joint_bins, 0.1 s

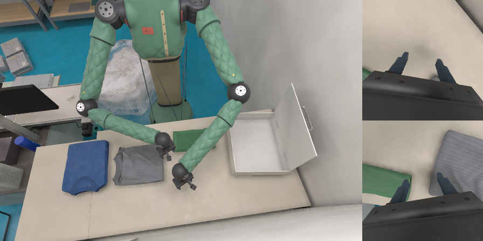R joints 54 26 -76 95 55 -86 37, 751 0 154, 6 3 -100, 47 -88 0, 70. L joints 73 22 -97 68 69 -70 81, 945 93 145, 15 9 -98, 47 -88 0, 70. Torso joints 925. Base. Camera 1120 90 1313, -46 1 -89, 8 100 -3

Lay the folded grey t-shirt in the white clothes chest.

128 128 128 128 128 128 128 162 128 128 128 128 128 128 128 162 128 127 128 125
